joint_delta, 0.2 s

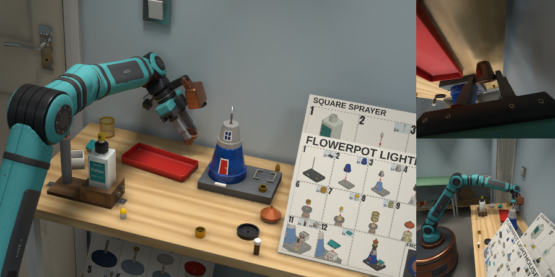R joints -13 30 76 -39 76 97, 955 61 70, 17 -59 -79, 96 28 0, 42. Camera -545 -969 1069, 73 47 -49, 56 -82 5

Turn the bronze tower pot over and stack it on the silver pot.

R530498470632503426490
